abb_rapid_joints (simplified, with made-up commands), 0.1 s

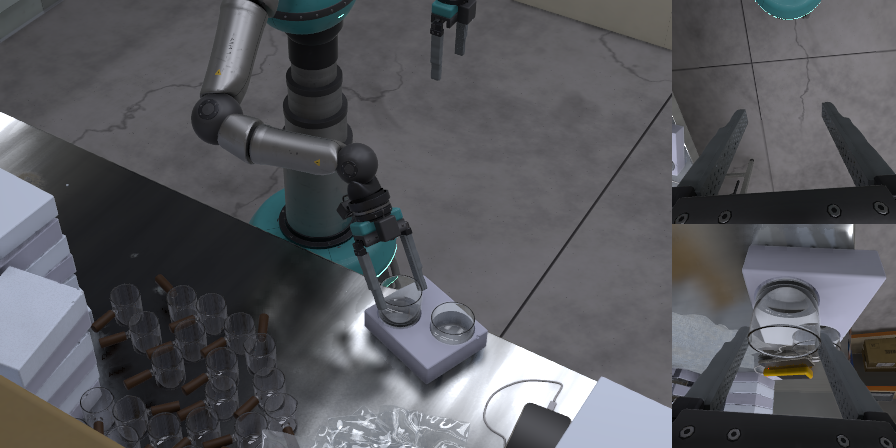R joints 14 57 -13 92 36 -64 38, 478 -461 91, 54 -26 -80, 41 91 -2, 70. L joints 96 13 -84 102 98 -96 90, 335 -50 259, 0 0 -100, 0 100 0, 80. Torso joints 229. Camera 1095 -1577 1461, -40 60 -69, 84 54 -2
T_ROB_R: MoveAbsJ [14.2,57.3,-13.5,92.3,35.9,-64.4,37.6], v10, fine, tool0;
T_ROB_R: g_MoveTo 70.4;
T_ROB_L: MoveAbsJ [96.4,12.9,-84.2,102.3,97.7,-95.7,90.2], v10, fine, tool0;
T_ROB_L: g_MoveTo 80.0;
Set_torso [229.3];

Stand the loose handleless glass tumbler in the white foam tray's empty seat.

T_ROB_R: MoveAbsJ [13.6,55.5,-14.5,90.0,34.6,-62.2,37.3], v150, fine, tool0;
T_ROB_R: g_MoveTo 60.4;
T_ROB_L: MoveAbsJ [96.4,12.7,-84.2,102.0,97.7,-95.7,90.0], v20, fine, tool0;
